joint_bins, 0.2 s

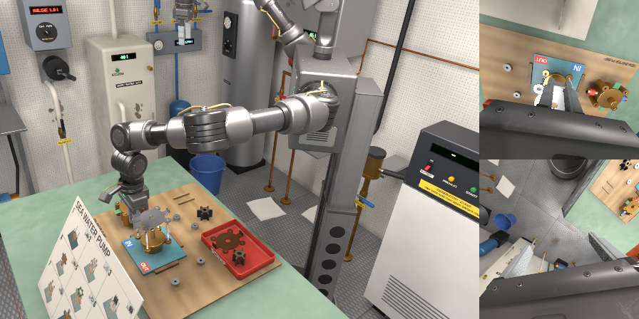R joints 141 8 -141 64 -85 62 125, 573 -241 543, 0 0 -100, 0 100 0, 110. L joints 97 45 -117 75 -70 10 -17, 577 446 156, 0 0 -100, 67 -74 0, 20. Torso joints 886. Base. Camera 236 1295 909, 4 -86 -51, -99 -9 7

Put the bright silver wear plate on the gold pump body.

128 128 127 127 128 128 128 255 124 125 127 122 130 130 124 0 128 128 128 128
